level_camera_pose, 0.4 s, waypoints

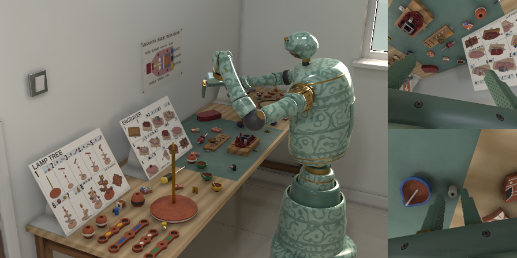R 294 1038 2750, 1 100 -1, 0 1 100, 26. L 106 703 2160, -8 87 48, -98 1 -19, 110. Base. Camera 1079, 0 38 93, 100 -1 0
R573759937501600499500501600026 L526676790492587548402501481110 B500500500

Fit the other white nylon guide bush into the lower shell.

R573765937500600499500501600026
